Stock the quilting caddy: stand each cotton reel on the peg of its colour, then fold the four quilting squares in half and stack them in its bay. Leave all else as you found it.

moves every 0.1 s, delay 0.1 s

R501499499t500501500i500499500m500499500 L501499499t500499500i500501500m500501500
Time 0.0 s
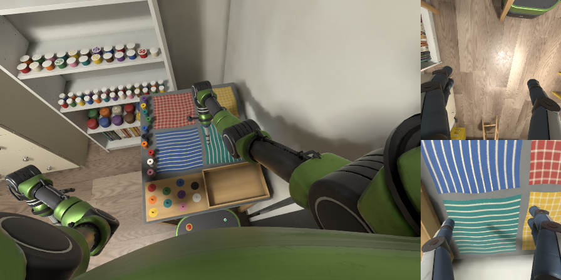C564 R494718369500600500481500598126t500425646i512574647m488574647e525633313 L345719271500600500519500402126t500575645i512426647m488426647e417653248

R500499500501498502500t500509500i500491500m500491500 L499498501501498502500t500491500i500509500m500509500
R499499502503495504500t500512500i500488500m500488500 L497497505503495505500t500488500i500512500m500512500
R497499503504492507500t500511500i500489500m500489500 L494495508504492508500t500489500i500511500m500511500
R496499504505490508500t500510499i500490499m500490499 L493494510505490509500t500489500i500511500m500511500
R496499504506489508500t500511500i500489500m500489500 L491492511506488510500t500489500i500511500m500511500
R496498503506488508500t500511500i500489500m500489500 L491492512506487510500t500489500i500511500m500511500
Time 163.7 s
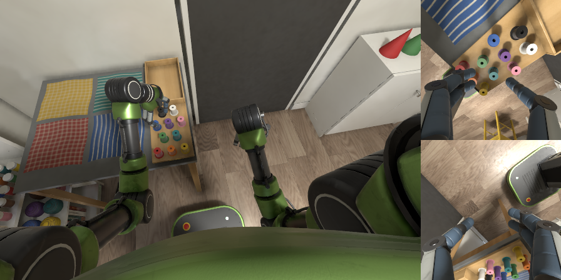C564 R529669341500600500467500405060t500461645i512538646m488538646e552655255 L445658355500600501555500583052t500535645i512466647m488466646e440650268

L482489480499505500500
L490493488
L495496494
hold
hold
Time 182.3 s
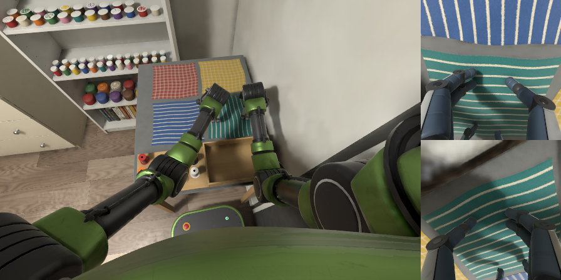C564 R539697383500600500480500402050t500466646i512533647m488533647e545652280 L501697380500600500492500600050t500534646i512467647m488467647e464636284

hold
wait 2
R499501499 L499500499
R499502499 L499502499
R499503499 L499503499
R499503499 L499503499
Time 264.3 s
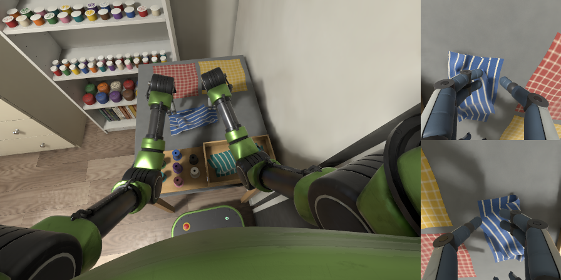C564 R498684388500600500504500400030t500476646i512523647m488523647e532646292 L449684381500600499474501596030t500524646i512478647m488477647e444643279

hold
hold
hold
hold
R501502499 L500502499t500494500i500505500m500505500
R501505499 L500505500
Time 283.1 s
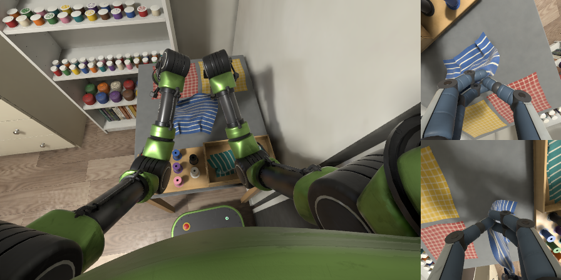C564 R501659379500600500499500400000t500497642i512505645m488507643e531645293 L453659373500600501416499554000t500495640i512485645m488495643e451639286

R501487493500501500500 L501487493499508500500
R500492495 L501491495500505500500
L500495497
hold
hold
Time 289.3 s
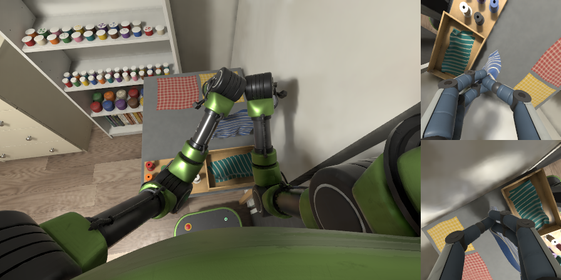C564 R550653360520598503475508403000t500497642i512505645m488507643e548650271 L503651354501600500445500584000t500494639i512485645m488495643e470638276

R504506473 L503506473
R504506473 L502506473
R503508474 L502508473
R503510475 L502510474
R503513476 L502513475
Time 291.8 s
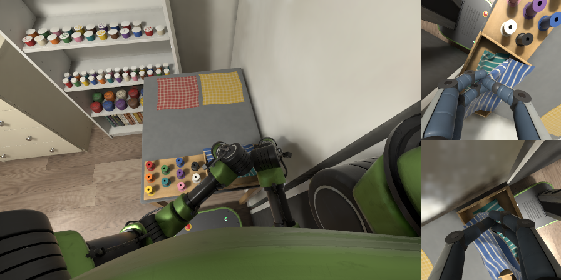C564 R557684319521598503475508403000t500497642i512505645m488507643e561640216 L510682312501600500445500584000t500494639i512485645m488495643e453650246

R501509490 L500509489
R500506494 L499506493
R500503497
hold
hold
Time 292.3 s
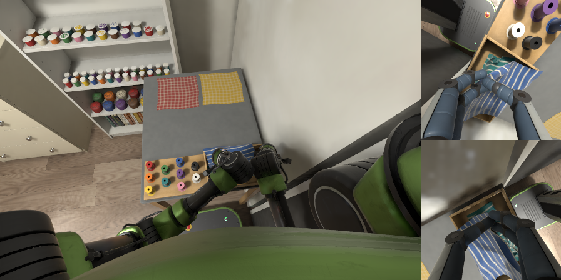C564 R557687315521598503475508403000t500497642i512505645m488507643e562639213 L510685309501600500445500584000t500494639i512485645m488495643e452650245

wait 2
R500500499 L499500498
R500500498 L500500497499501501500
R501501496 L500501495499502501500
R501501494 L501502494500503500500
R502502493 L501503492500504500500
R502502492 L502503491500504500500
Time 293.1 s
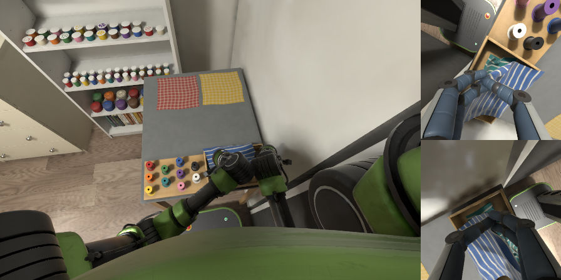C564 R558688314521598503475508403000t500497642i512505645m488507643e562638212 L511686308500600500447500585000t500494639i512485645m488495643e452650245

R502502491 L502503490500505500500
R502502491 L502503490500505500500
R503502491 L502503490500505500500
R503503491 L502503490499505500500
R503502492 L502503491499504500500
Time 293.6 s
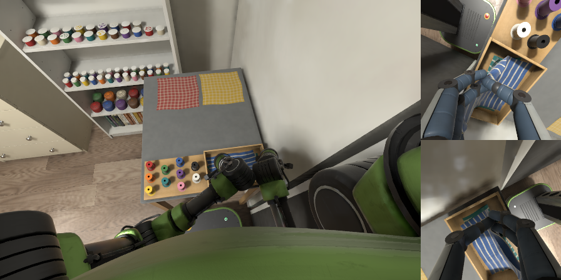C564 R559689311521598503475508403000t500497642i512505645m488507643e562636208 L512687305500600500452500588000t500494639i512485645m488495643e450651243

R502502493 L502503491499504500500
R502502494 L501502493500503501500
R501501495 L501502495
L500501497
L499500498500501500500
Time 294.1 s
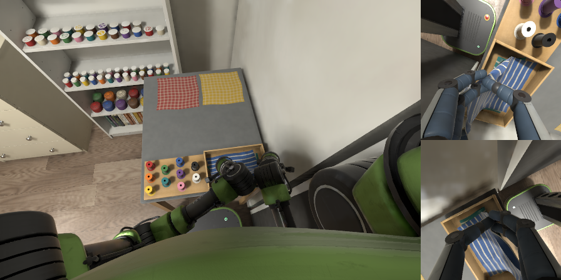C564 R560690308521598503475508403000t500497642i512505645m488507643e563634206 L513688302499600500456500590000t500494639i512485645m488495643e449651242

L499500499
hold
hold
R499501502500500500500 L498500502
R499501504 L498500504500499500500
R498502508500500501500 L497500508
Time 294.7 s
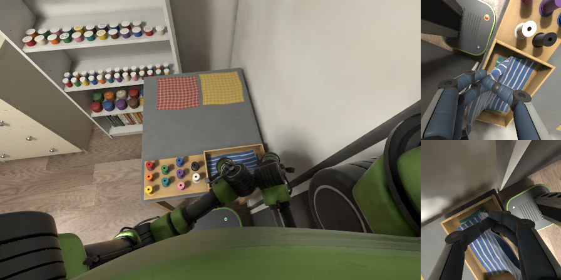C564 R560690308521598503475508403000t500497642i512505645m488507643e563634205 L513688302499600500457500590000t500494639i512485645m488495643e449651242

R497502511500499501500 L496501512
R496503515500499502500 L495501516500498500500
R495504517499499502500 L494502518
R495505519 L494502519500498499500
R495505519499499502500 L494502520500498499500
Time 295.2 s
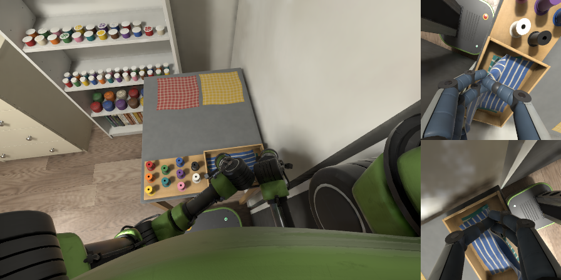C564 R559691313519598503476507403000t500497642i512505645m488507643e560637209 L512689307500600499455500589000t500494639i512485645m488495643e450650244

R495505518500499502500 L495503520
R495505518500499502500 L495503519501498500500
R496505518500500502500 L495504519501496500500
R496505518500500503500 L495505519501495500500
R495506518500500503500 L494505519500494500500
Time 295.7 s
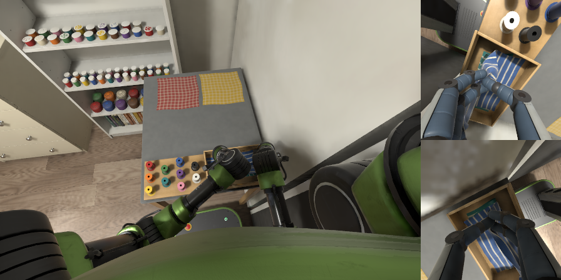C564 R557693321516599502477506403000t500497642i512505645m488507643e557642218 L510690315500600500452500588000t500494639i512485645m488495643e453650247

R495506518500499503500 L495506519500493500500
R495506518499499503500 L495506518500493500500
R495506518499499504500 L495507518500493500500
R495507517 L495507518501493500500
R496507517500499504500 L495508518501493500500
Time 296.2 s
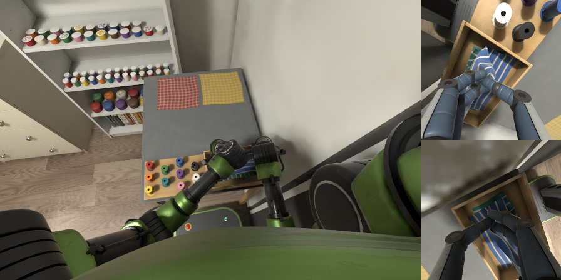C564 R555696328511599501478504403000t500497642i512505645m488507643e555645224 L508693322500600499445501583000t500494639i512485645m488495643e455649250

R495507517 L495509517500493500500
R496507517500500503500 L495509517500492500500
R495508517500500502500 L495510516500492500500
R495508516500500502500 L495511515500492500500
R495508515 L496510514501492500500
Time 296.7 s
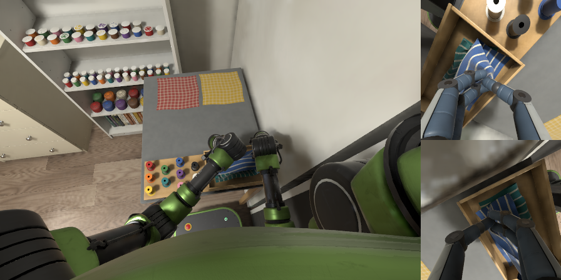C564 R553699335507600501478502402000t500497642i512505645m488507643e553647231 L506697330500600499436501577000t500494639i512485645m488495643e458648254

R496507513500500501500 L497510512501492500500
R497506510 L497508509501493500500
R498504506500500501500 L498506507500495500500
R498502504 L498503504500497500500
L499501501
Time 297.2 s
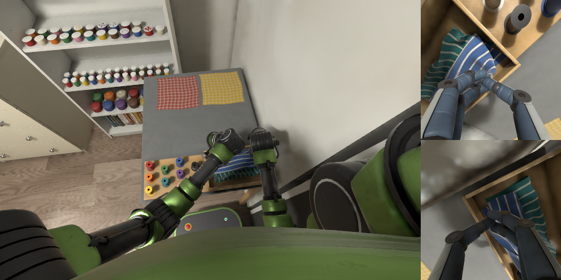C564 R552702340506600500478502402000t500497642i512505645m488507643e553649237 L505701335500600500429500570000t500494639i512485645m488495643e460647258

R499500500
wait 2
R499501498 L500501498
R499502498 L500503498
R499504497 L500505497500499500500
R500506496 L500507497
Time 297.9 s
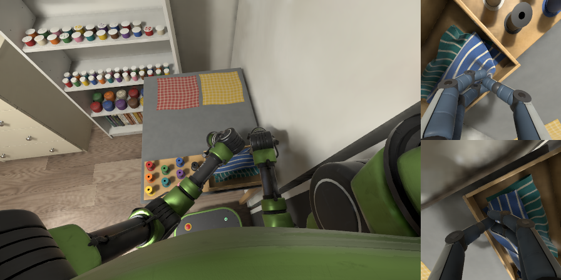C564 R551703341505600501478502402000t500497642i512505645m488507643e553649237 L505702335500600500428500569000t500494639i512485645m488495643e461647258

R500508495500500501500 L500509496500498500500
R500509494 L500510495
R500510494 L500511494501498500500
R500510494500500501500 L500512494501498500500
R500510493 L500512493500498500500
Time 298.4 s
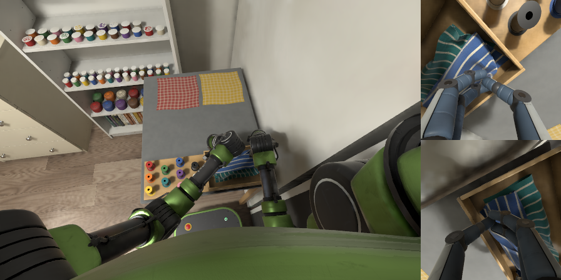C564 R551706339504600500478501402000t500497642i512505645m488507643e553648236 L506705334500600500426500568000t500494639i512485645m488495643e461647258

R500509493 L501511493500498500500
R500509492 L501511492500498500500
R500509492 L501510492500498500500
R500508492 L500509492500498500500
R500507493 L500508492500498500500
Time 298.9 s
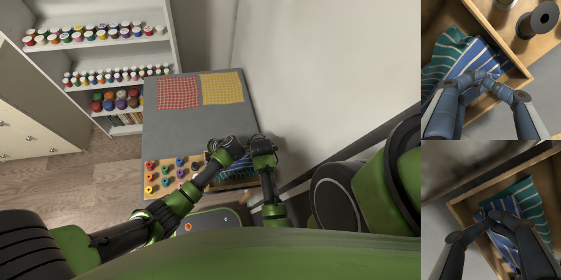C564 R552711336503600500478501402000t500497642i512505645m488507643e553648233 L506710331500600500424500565000t500494639i512485645m488495643e460647257

R500505494 L500507494
R500504495 L500505495
L500502497500499500500
hold
hold
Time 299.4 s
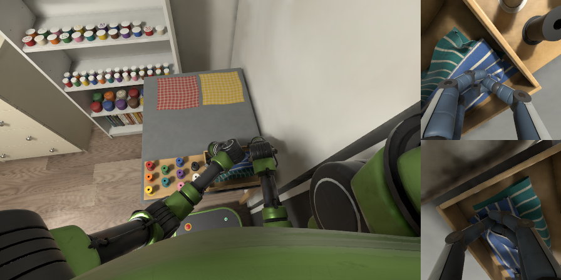C564 R552713335503600500478501402000t500497642i512505645m488507643e553647232 L506713329500600500423500564000t500494639i512485645m488495643e460647256

hold
R500496499 L500497499500501500500
R500493499 L500493498
R500488499 L500488498500503500500
R499483499 L500484497500504500500
R499479498 L499479497500505500500
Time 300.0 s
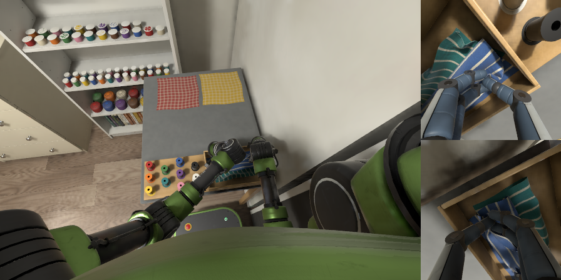C564 R552711335503600500478501402000t500497642i512505645m488507643e553647231 L506711329500600500424500565000t500494639i512485645m488495643e460647256

R500475498 L500476497500506500500
R500474497501500500500 L500474496500506500500
R500473497 L500474495500506500500
R500474494 L500474492500506500500
R501475491500501500500 L501475489500506500500
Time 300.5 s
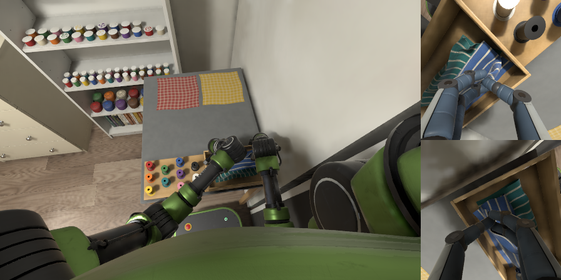C564 R552702334503600501478502402000t500497642i512505645m488507643e553647230 L507702328500600500429500570000t500494639i512485645m488495643e459648254

R502477487 L502477486500505500500
R502478484500501499500 L503478484500505500500
R502478483 L502479483500504500500
R502478483 L502479482500504500500
R503479482 L503479482500504500500
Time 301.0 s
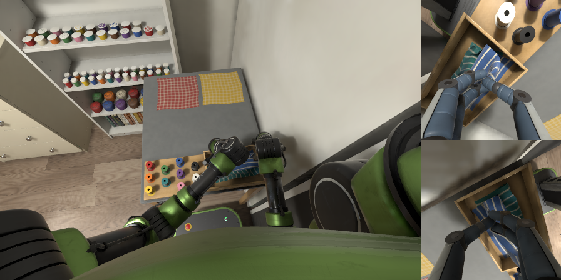C564 R553693330504600501477502403000t500497642i512505645m488507643e553645226 L507693323500600500434500575000t500494639i512485645m488495643e457649251

R503479483500501499500 L503479482500505500500
R503481481 L503481482500505500500
R503483481 L503483480500505500500
R503491479 L503491479
R503500478 L503500477
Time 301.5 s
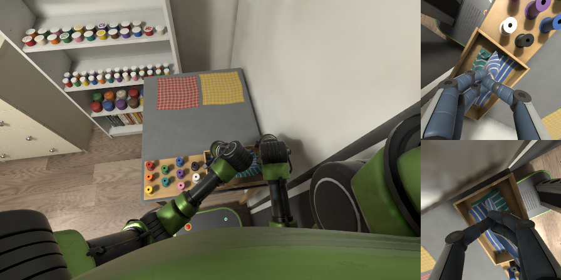C564 R554685323505600501477502403000t500497642i512505645m488507643e554643220 L509685316500600500439500580000t500494639i512485645m488495643e455649248

R503508477 L502508477
R503512478 L502513478
R502514480 L502514481
R502513483 L502514483
R501511486 L502511486
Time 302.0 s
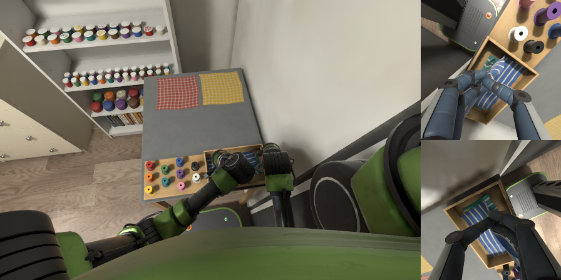C564 R556687314505600501476502403000t500497642i512505645m488507643e554638211 L510687308500600500441500580000t500494639i512485645m488495643e452650245

R501508490 L501508489
R500505493
hold
hold
L500500499
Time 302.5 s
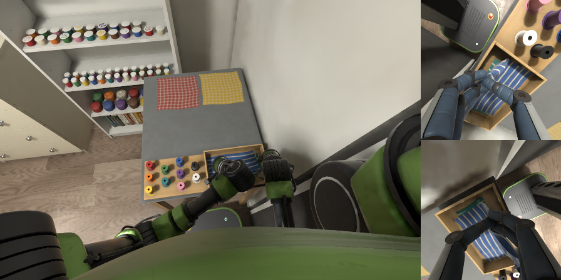C564 R556691311505600501476502403000t500497642i512505645m488507643e554636207 L510691304500600500441500580000t500494639i512485645m488495643e450651243

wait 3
R500501499 L499501499
R500503498 L499503497
R500507498 L499507495
R500509499 L499509494500500499500
R499510503 L498511498500499499500
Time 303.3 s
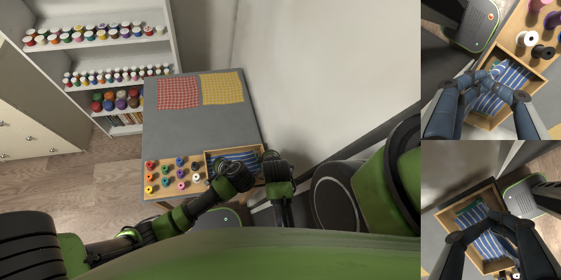C564 R556692310505600501477502403000t500497642i512505645m488507643e553635206 L510692303500600500441500580000t500494639i512485645m488495643e450651243

R498510508 L498512503500498499500
R497509513 L497511509500497500500
R497508515 L497509514500497500500
R496508516 L496507517500496500500
R496507516 L496507517500496500500
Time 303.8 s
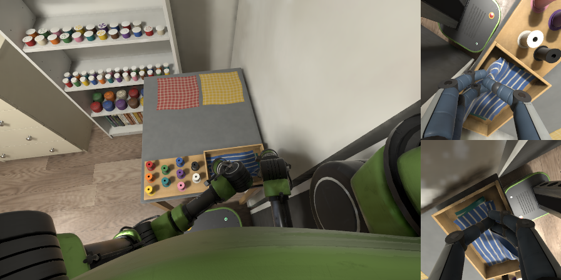C563 R555696314505600501477502403000t500497642i512505645m488507643e554638211 L510696306500600500438500579000t500494639i512485645m488495643e450651244

R496508515 L496507516500496500500
R496508515 L496508516500496500500
R497510514 L496508516500496500500
R497510514 L496509515501496500500
R497511513 L496510514501496500500
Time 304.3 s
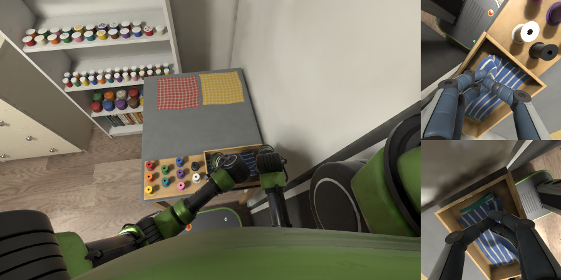C564 R554699320505600501476502403000t500497642i512505645m488507643e554641216 L508699312500600500434501575000t500494639i512485645m488495643e452650246

R496511513500500500500 L497511514501495500500
R496511513 L497511514500495500500
R497511513 L497511514500495500500
R497511513500499501500 L497512513500495500500
R497511513 L497512513500496500500
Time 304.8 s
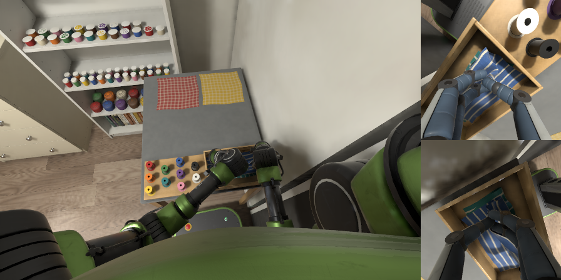C564 R553704326505600501477502403000t500497642i512505645m488507643e554644222 L507704318500600500429500571000t500494639i512485645m488495643e455650249

R497511513 L497511513500496500500
R497511512 L497511514500496500500
R497510512 L497510513501496500500
R497509510 L497509511501496500500
R497507508 L498507508
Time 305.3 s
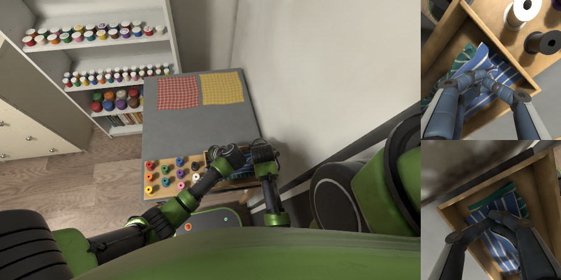C564 R552709331504600501477502403000t500497642i512505645m488507643e554646228 L506709323500600500425500566000t500494639i512485645m488495643e457649252

R498505505 L498506506500497500500
hold
R499501501
hold
hold
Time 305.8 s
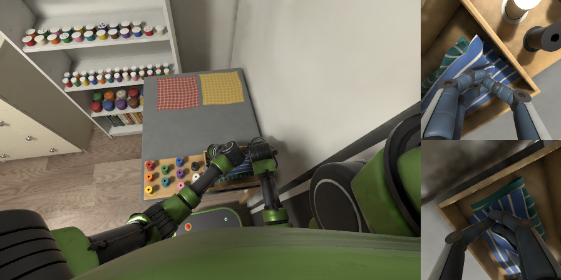C564 R551711333504600501477502403000t500497642i512505645m488507643e554647230 L506711326500600500423500564000t500494639i512485645m488495643e459648254

hold
L499500500
R499500500 L499500501
R499501501 L498501503
R499501502500499501500 L497501504
R499501502 L496502505
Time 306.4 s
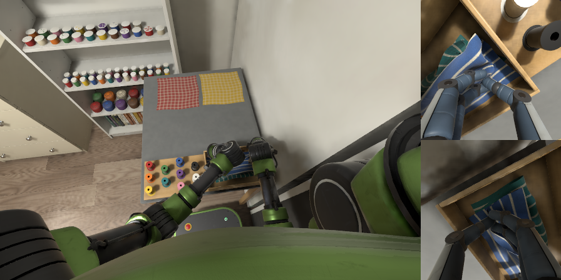C564 R551711334504600501477502403000t500497642i512505645m488507643e554647231 L506711327500600500423500564000t500494639i512485645m488495643e459648254

R498501503 L496502506
R498502503 L496502506
R498502503 L496502506
L497502505
R499501501 L498501503
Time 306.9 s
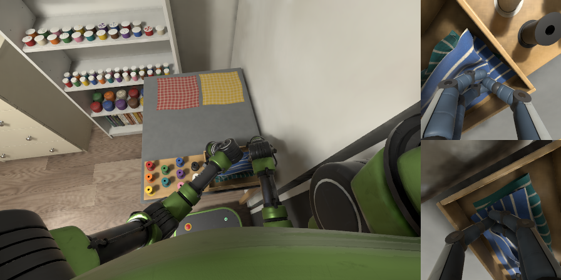C564 R551712335503600501478501402000t500497642i512505645m488507643e553647232 L504712330500600500423500564000t500494639i512485645m488495643e459648256

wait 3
Rm500485493 Lt500483488i500520491m500515492
Rt500513492i500487493m500491496 Lt500492494i500515494m500509495
Rt500497500i500502499m500503501 Lt500510503i500505499m500496501
Rt500485503i500512501m500511503 Lt500523506i500498501m500488503
Rt500482504i500514502m500512503 Lt500526506i500495502m500487503
Rt500483504i500513502m500511503 Lt500523505
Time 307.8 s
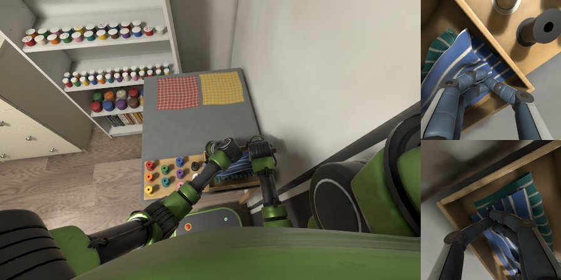C564 R551713336503600501478501402000t500494642i512508645m488509644e553648233 L504713330500600500423500564000t500501641i512487645m488492644e459648256

Rt500493502i500506501m500505501 Lt500509501
Lt500501500i500499500
Rt500499500i500502500m500502500 Lt500501500i500497500m500497501
R499497499m500502500 L499498499t500501500m500497500
R499495499t500497500i500504500m500504500 L499495499t500504500i500495500m500495500
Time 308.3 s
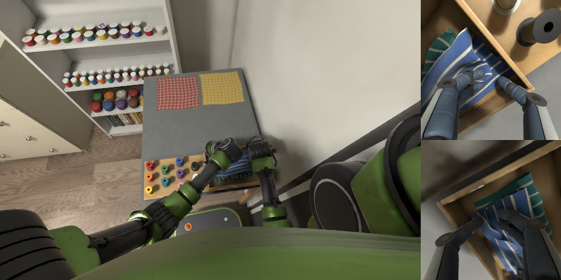C564 R551713336503600501478501402023t500479646i512519647m488519647e553648233 L504713330500600500423500564023t500521645i512481647m488481646e459648256

R499491499t500497500i500504500m500504500 L499492499
R500489499t500497500 L499489499t500504500i500496500m500496500
R500485499t500496500i500504500m500504500 L500485499t500504500i500496500m500496500
R500482499 L500482499t500504500i500496500m500496500
R499477499t500496500i500504500m500504500 L500477499
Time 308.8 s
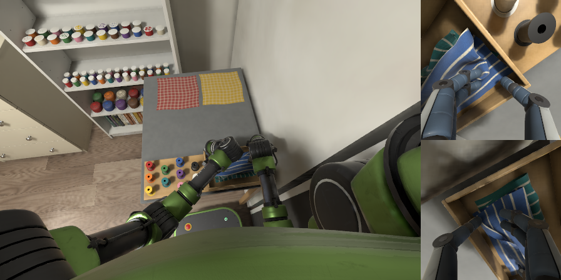C564 R551709336503600501478501402032t500475646i512524647m488524647e553647232 L504710330500600500423500564033t500526645i512475647m488476646e459648256

R499473499 L499473499m500498500
R499468499 L499468499
R500465499 L499465499m500499500
R500467498 L500467499
R500472498 L500472499
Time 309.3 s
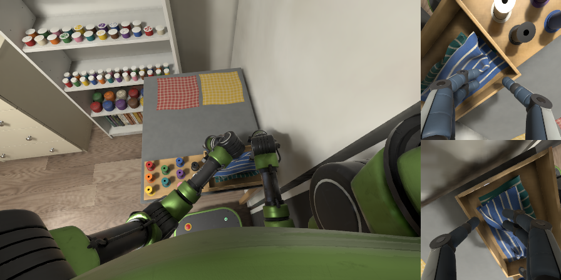C564 R550699336503600501478502402040t500471646i512528647m488528647e553647232 L504699330500600500423500564039t500529646i512472647m488473647e459648256

R500481498 L500482499
hold
hold
L499498499
R499499499
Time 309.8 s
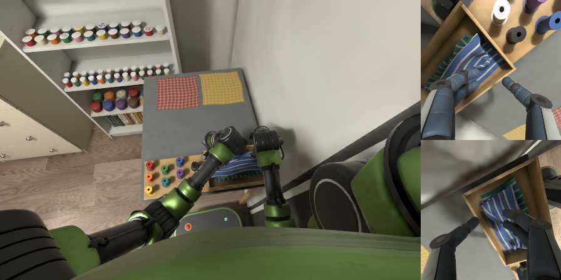C564 R551691336503600501478501402040t500471646i512528647m488528647e553648233 L504692331500600500423500564039t500529646i512472647m488472647e459647256

hold
R499500499t500506500i500495500m500495500 L500500498500501500500t500499500i500501500m500501500
R500502499 L500501498500503500500t500491498i500507499m500507499
R500505499t500506500i500495500m500495500 L501503498500505500500t500497500i500504500m500503500
R500508499t500506500i500495500m500495500 L502505498500508500500t500492498i500507499m500506499
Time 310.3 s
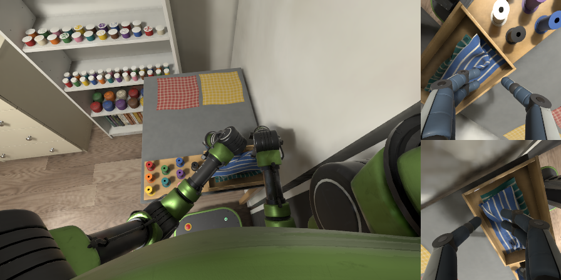C564 R551692336503600501478501402031t500476646i512524647m488524647e553648233 L504692330500600500424500565033t500525645i512475646m488475646e459648256

R500510500500500499500t500506500i500495500m500495500 L502507497500510500500t500482494i500515496m500515496
R501512500t500506500i500495500m500495500 L503509496500512500500t500495499i500504499m500504499
R501513500t500506500i500495500m500495500 L503509496500513500500t500505502i500496501m500497501
R502515499t500506500i500495500m500495500 L503510496501514500500
R502515499t500506500i500495500m500495500 L504509496501514499500
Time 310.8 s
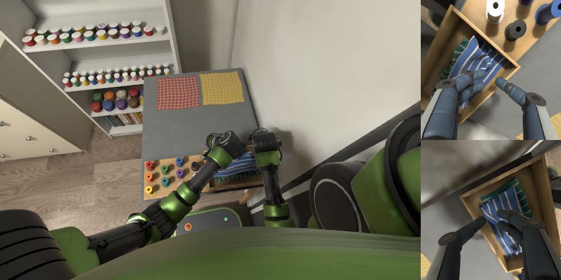C564 R551696336504600500478501402017t500484646i512518647m488518647e553648233 L505695330500600500435500576021t500519644i512481646m488480645e458648254

R501515499500500499500t500506500i500495500m500495500 L504510496501514499500
R501515499t500506500i500495500m500495500 L503510496500515499500
R501515499t500506500i500495500m500495500 L503510496500515500500t500501500
R501515499i500495500m500494500 L503510496500514500500
R501515499i500494500m500494500 L504510496500514500500
